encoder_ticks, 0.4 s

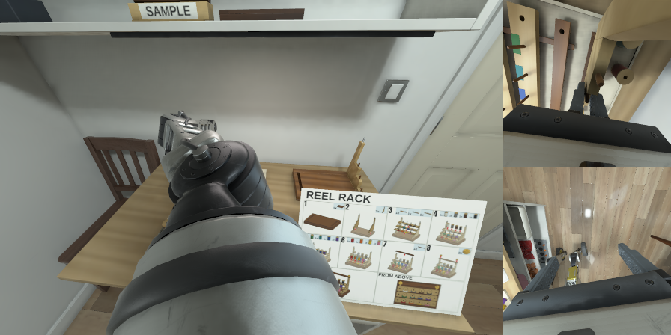R joints 102 71 -95 114 -84 94 -137, 387 -314 264, 0 0 -100, 0 -100 0, 110. L joints 108 116 -131 40 104 -69 89, -10 761 67, 0 -1 -100, 27 96 -1, 11. Torso joints 474. Base. Head 80 37. Camera 55 86 561, 14 79 -60, 98 -17 0
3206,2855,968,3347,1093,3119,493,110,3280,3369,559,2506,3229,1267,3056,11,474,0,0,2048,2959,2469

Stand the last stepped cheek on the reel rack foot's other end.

3206,2855,968,3347,1093,3118,493,110,3144,3392,715,2583,3217,1222,3091,0,474,0,0,2048,2957,2469
